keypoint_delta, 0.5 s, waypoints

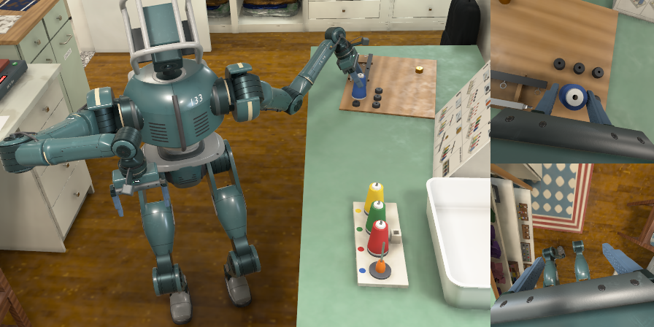R -334 958 1021, 0 100 0, -97 0 -23, 110. L 370 1089 1803, 48 86 -13, -28 1 -96, 51. Base. Camera 1168, -4 63 77, 100 7 0

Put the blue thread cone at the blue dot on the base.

L499482497504499511497499489 B500500500
